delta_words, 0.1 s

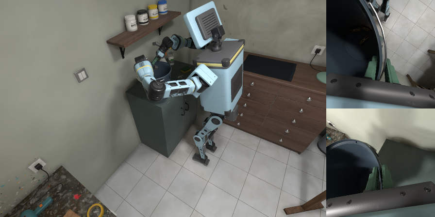R -153 756 1343, -66 73 -17, -9 15 99, 10. L -168 783 1076, 18 98 7, -27 12 -96, 19. Camera 1949, -6 70 71, 100 9 0

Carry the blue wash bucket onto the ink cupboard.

R down 3 away 51 cw 2 close 10 L left 9 down 2 away 49 cw 1 close 19
